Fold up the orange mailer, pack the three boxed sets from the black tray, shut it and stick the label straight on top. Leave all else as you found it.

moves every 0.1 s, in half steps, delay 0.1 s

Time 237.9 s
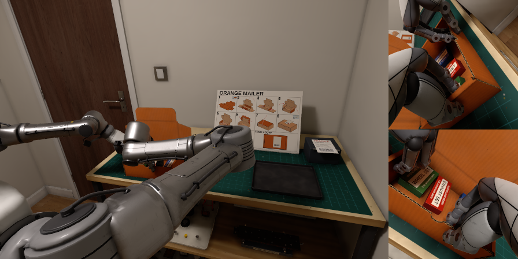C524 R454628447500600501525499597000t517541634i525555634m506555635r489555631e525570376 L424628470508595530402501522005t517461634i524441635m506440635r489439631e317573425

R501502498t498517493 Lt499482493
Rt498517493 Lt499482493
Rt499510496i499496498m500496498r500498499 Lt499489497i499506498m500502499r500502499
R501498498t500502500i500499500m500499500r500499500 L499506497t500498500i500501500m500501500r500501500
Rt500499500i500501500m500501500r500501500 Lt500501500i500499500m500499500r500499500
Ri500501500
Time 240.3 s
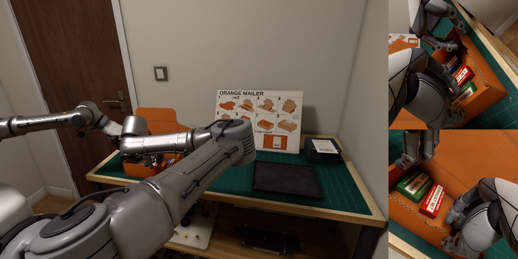C524 R454619448500600501525499597022t515532634i525569636m506570635r489570631e525563376 L420612467508595530402501520022t515468634i524431636m506430635r489430631e312564423

R513458488 L450460472493478495500
R522450484 L464478487491468495500
R534454482499498502500 L473492497489464494500
R541458480499496502500 L477492498489464494500
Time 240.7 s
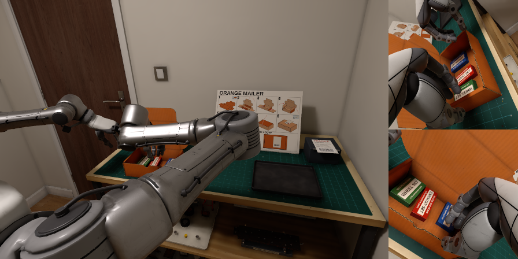C524 R458610445500600501524499597022t515532634i525569636m506570635r489570631e529558372 L411607464505596526400506499022t515468634i524431636m506430635r489430631e302561418

R550468479502492501500 L477492498491464495500
R557478482503488499500e547484449 L475492498491464495500
R560488485503484499500 L475492498491464495500
R562492486504484499500 L475492498492464493500
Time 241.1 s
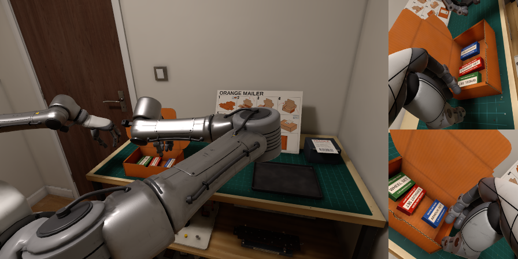C524 R470605441500600502516498599022t515532634i525569636m506570635r489570631e539555362 L405605464503598520404509472022t515468634i524431636m506430635r489430631e298562415

R562494486504484499500 L475492500492464493500
R562494486504484501500 L475492498491464495500
R562492488502482501500 L475494498491464495500
R562494486503482499500 L475492498491464495500e490494492
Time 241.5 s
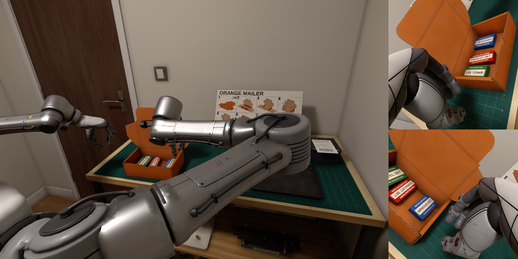C524 R483604439500600505503495600022t515532634i525569636m506570635r489570631e547554349 L400604464503599515416511447022t515468634i524431636m506430635r489430631e294562412

R562494486504484499500 L475492498491464495500e487496494
R560494485504484501500 L475492498491464495500e489500494
R560494487504484501500 L473494497491464495500
R557496488504484499500 L475494498493466495500
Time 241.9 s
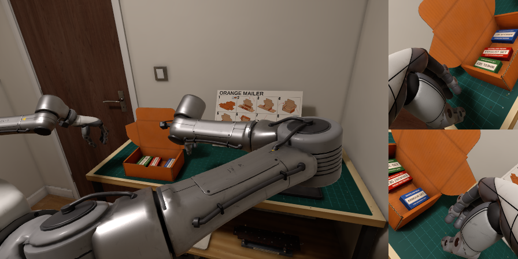C524 R496603436499600508491492599022t515532634i525569636m506570635r489570631e553552336 L394603463504600509434509426022t515468634i524431636m506430635r489430631e291561410

R537494492 L485492499497480497500
hold
hold
L498500499500500500500
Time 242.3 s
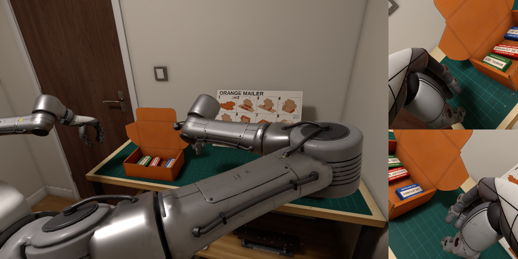C524 R500602436499600509487491599022t515532634i525569636m506570635r489570631e555552332 L393602463505600508441509420022t515468634i524431636m506430635r489430631e290561409

hold
hold
hold
R497498497 L499498496
hold
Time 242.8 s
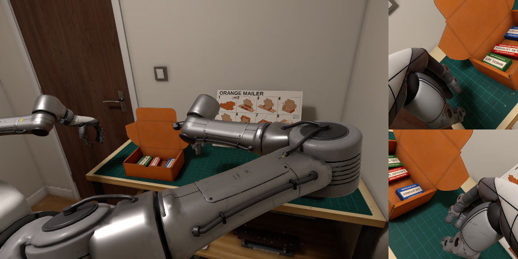C524 R500602436499600509487491599022t515532634i525569636m506570635r489570631e555552332 L393602463505600508441509420022t515468634i524431636m506430635r489430631e290561409

hold
hold
R501490490t499496500i500504500m501504501r500504500 L510490491506496496500t499504501i501496500m500496501r500496500
R500482481t499493500i500508500m501507501r500507500 L519482483513494492500t499507500i501492499m500492500r500493500
R500478477t498490500i500511500m500510500r500510500 L524480479518494489500t498510500i500489500m500490500r500490500
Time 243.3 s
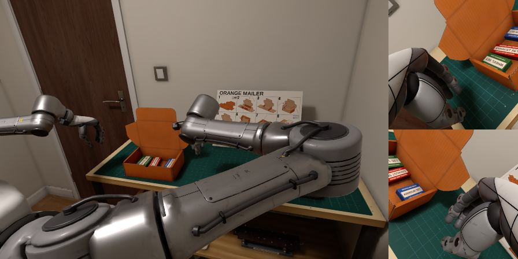C524 R500601435499600509487491599025t515530634i525571636m506572635r489572631e555551330 L394601463507599510443513419025t515470634i525429636m506428636r489428631e290562409

R502480477t498489500i500511500m500511500r500511500 L524480479518492489500t498511500i500489500m500489500r500489500
R502482477t498489500i500511500m500511500r500511500 L524482479517492489500t498512500i500489500m500489500r500489500
R499486478502500501500t498489500i500511500m500511500r500511500 L524482481517492489500t498512500i500489500m500489500r500489500
R499494485506502500500t498489500i500511500m500511500r500511500 L525482483518494489500t498511500i500489500m500489500r500489500
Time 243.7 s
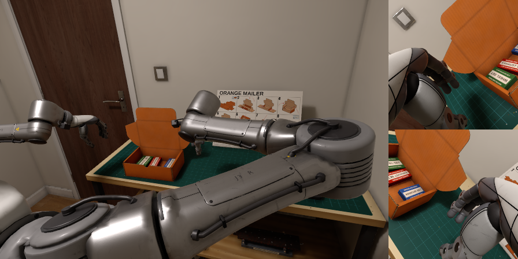C524 R500597430499600509487491599052t513517634i525585636m507585635r489585631e556548326 L399597459514596524449528419052t513483634i525415635m506415635r489414631e292567410

R498504489508502501500t498488500i500511500m500511500r500511500 L525480483518494491500t498511500i500489500m500489500r500489500
R496512494508504501500t498488500i500511500m500511500r500511500 L527480482516492491500t498511500i500489500m500489500r500489500
R494516498508504501500t498488500i500511500m500511500r500511500 L529480485517492489500t498511500i500489500m500488500r500489500
R496518501510502501500t498489500i500511500m500511500r500512500 L533482490518494489500t498511499i500489500m500488500r500489500e533526522
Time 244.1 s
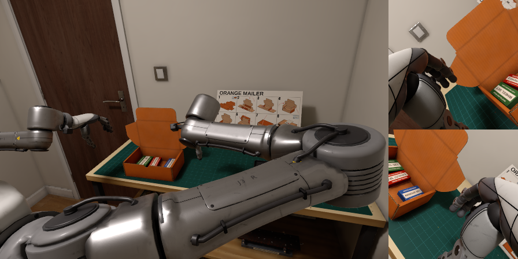C524 R500599429499599515489485598080t511503634i525599636m507599636r489599631e557552324 L405593456519591537456541420080t511497634i525401635m506401635r489400631e297573413

R496518501510502501500t498490499m500511500r500510500e502518501 L538482494518494491500t498511499i500489500m500489500r500489500e543526528
R496518501508504501500t499490497i500510497m500511498r500511498 L544480501516494491500t498511497i500489498m500489498r500489498
R493516502508504501500t499489495i500511495m500512496r500511496 L549482506516494491500t499511496i500490496m500489496r500489496
R493520502510504501500t499489494i500513494m500512494r500511495 L552490516513496492500t499511494i500490494m500489494r500489494
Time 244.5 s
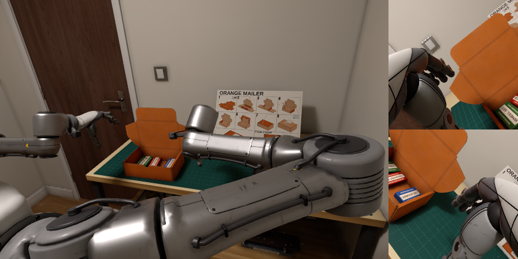C524 R499603430499598522492478597104t509490633i525611634m507613635r489613631e558556324 L414588456524584549463554425104t509511633i525386634m506387635r489386631e307579419

R495520502510502501500t499488494i500512493m500512493r500510494 L553492523511496493500t499512494i500488492m500489493r500488493
R496520501508502501500t498488495i500511493m500511493r500511492 L552494527508498496500t498513495i500488492m500489493r500488492
R496518501508504501500t499488495i500511492m500511492r500511492 L551496529507500498500t499512494i500488491m500489491r500489492e550508520
R493516502511504500500t499490493i500512491m500511491r500511491 L549496530507500498500t499511492i500489491m500489491r500490491e549506517
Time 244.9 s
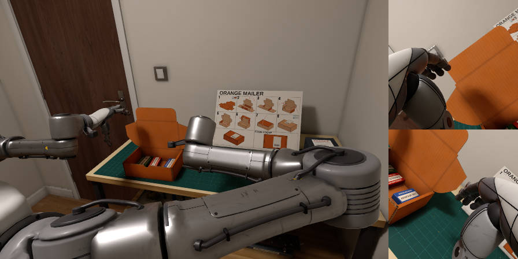C524 R498607431499596528494472596104t507475626i525626626m507627626r489627623e558562324 L426587462525580555466560428104t507524627i525373625m507373626r489372622e319583424

R493516502511504500500t499490492i500512490m500511490r500511491 L548496532506500496500t499512490i500489490m500489490r500490491e548506515
R495518502510502501500t499492493i500511490m500510490r500511490 L548498532505500498500t499509492i500490491m500489491r500490490
R495518502508502501500t500494494 L548498532505500498500t500506495
R495518502508504501500 L551498530505500498500t500503497r500496496
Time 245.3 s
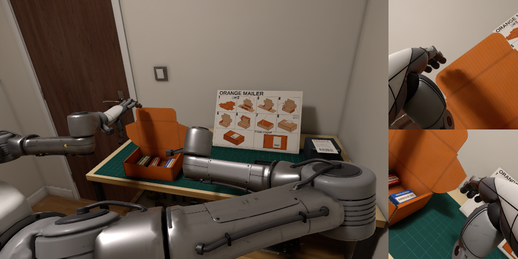C524 R497611432499594535497465594104t506463618i525641614m507640614r489641611e558569324 L437587469526577558467563430104t506537617i525360614m507359615r489359610e329584427

R493518502508504501500 L548498532506500496500
R496518501510504501500 L548498532m500500499
R494514500511502500500 L543498530505502498500e544500507
R496508501506502500500 L526498516e524498504
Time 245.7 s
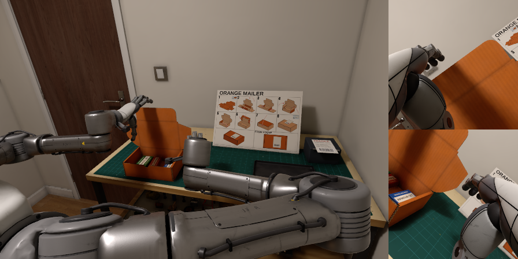C524 R497615433499591541500459591104t506461615i525643612m507642612r489643609e558576323 L448587477527575560468566432104t506539615i525358612m507357612r488357608e340585429

L507496505
L496496499501500498500
hold
hold
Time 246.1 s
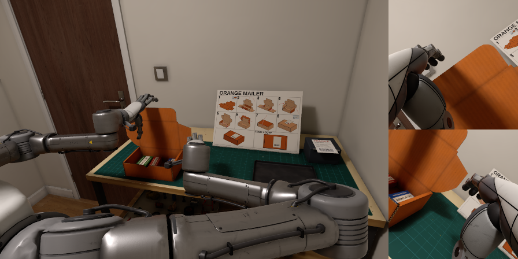C524 R496615433500590543500457590104t506461615i525643612m507642612r489643609e557577324 L450586478528574561468567433104t506539615i525358612m507357612r488357608e341585429

hold
L497500501
R497498501
hold
hold
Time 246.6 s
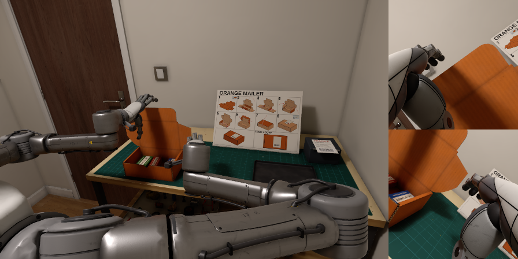C524 R496616433500590543500457590104t506461615i525643612m507642612r489643609e557577324 L450587478528574561468567433104t506539615i525358612m507357612r488357608e341585429

hold
L494510498
L494522498
L494526498
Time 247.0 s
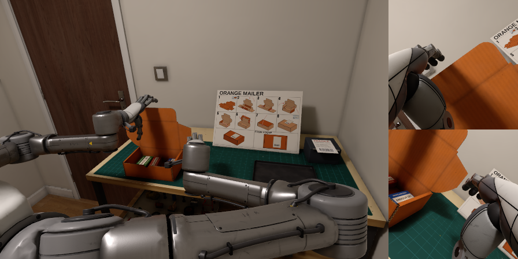C524 R496616433500590543500457590104t506461615i525643612m507642612r489643609e557577324 L450589478528574561468567433104t506539615i525358612m507357612r488357608e340587428

L494524498
L497516497
hold
hold
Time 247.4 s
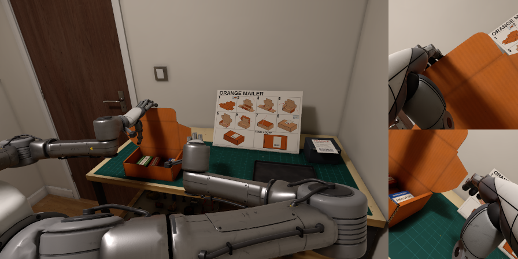C524 R496616433500590543500457590104t506461615i525643612m507642612r489643609e557577324 L449593478528574561469567433104t506539615i525358612m507357612r488357608e340589428

L496498499
L497498497
L495500485
L492502474e496502499
L488504468e494502498
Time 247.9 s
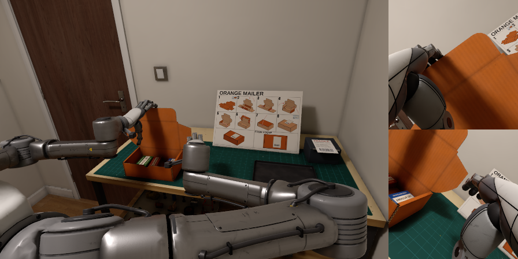C524 R496616433500590543500457590104t506461615i525643612m507642612r489643609e557577324 L449593476528574561469567433104t506539615i525358612m507357612r488357608e339590428

L488504468e492506497
L490504469e497510497
L492506474e497510497
L497510490505500498500e499514496
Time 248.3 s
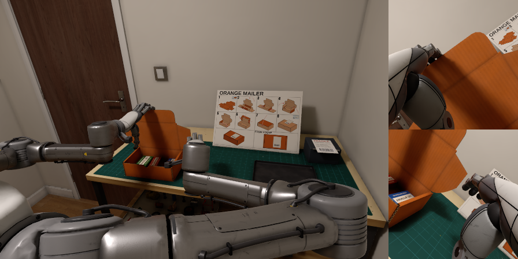C524 R496615433500590543500457590104t506461615i525643612m507642612r489643609e557577324 L447594469528574561469567433104t506539615i525356611m507357612r488357608e337591427

L500516511513500494500e501526492
L503530516520500490500i499503501e498542487
L501544509528500486500i499504502e496556480
L499556502528500486500i499506504e498564474
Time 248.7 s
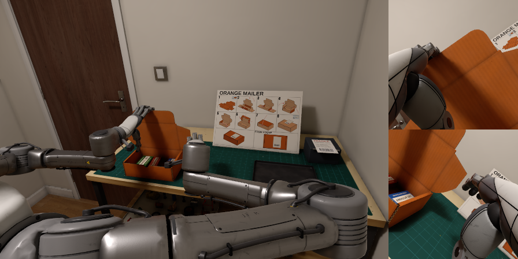C524 R496616433500590543500457590104t506461615i525643612m507642612r489643609e557577324 L448598472533562571474579444104t506539615i525352606m507357612r489355607e337599424

L500564500525500488500i499508507e499562472
L499574502518500491500i499512510r500504504e502554475
L500582506508500494500i498515513m500503503r500507506e503548478
R499502504 L500570506i498514512m500502502r500506505e502536482
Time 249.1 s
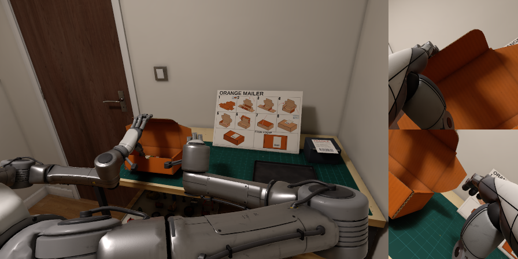C524 R496616433500590543500457590104t506461615i525643612m507642612r489643609e557577324 L448610471537547580480588458104t506539615i525356609m507355611r489356608e337610419

L498554499500500500500i498510509r500502502e503524486
L497532497m499503501
Li499507505
L497504501i499506503m500501500r500499499
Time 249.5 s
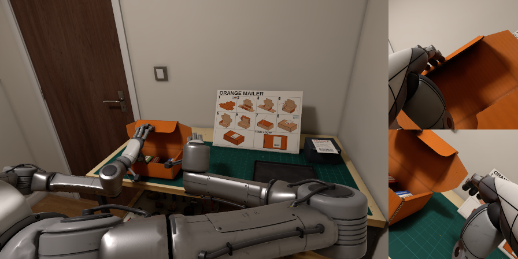C524 R496616433500590543500457590104t506461615i525643612m507642612r489643609e557577324 L448616471537546581480589459104t506539615i524360615m506358613r489358610e337613417

Li500505502
Li500504502
L497496501i500504502r500499499
L496464494496500501500i500503502
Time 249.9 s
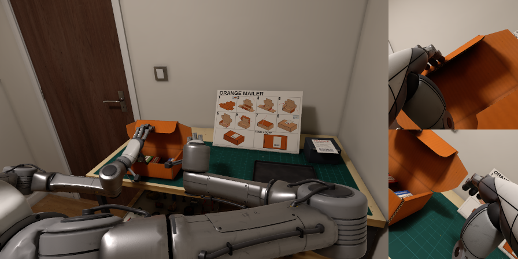C524 R496616433500590543500457590104t506461615i525643612m507642612r489643609e557577324 L448616471537546581480589458104t506539615i525360614m507358612r489357609e337613417

L493426489493500502500i500502501e496466518
L489404490490500505500i499501500m500499500e493446527
L479406493485500507500i499499499e486440527
L451442483477502511500i500496497e455446514
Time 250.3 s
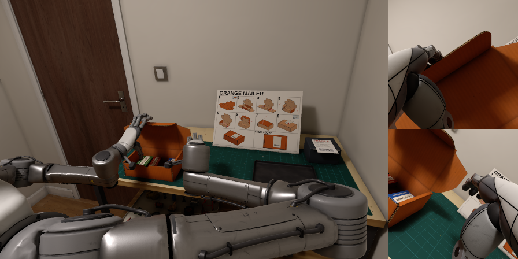C524 R496616433500590543500457590104t506461615i525643612m507642612r489643609e557577324 L446600469536553577477585452104t506539615i524362615m507357612r489357608e334604422

L416482473472502514500i501496497e423456496
L397504466469502515500i501497498e403458485
L395510468467502516500e401452480
L395516472469504517500i500499500e400448471
